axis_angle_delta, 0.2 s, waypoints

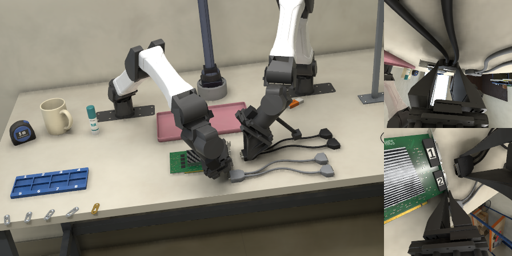R 442 0 19, -11 50 -86, 7 86 50, 6. L 400 62 16, 3 -70 -72, 100 6 -2, 39. Camera 1704 -109 916, -85 1 -52, 8 99 -10

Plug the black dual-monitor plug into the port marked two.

right gripper: 0.0
left position: 0.9 -0.9 -0.2; rotation: -0.25 0.10 -0.96 3.4; gripper: 2.9
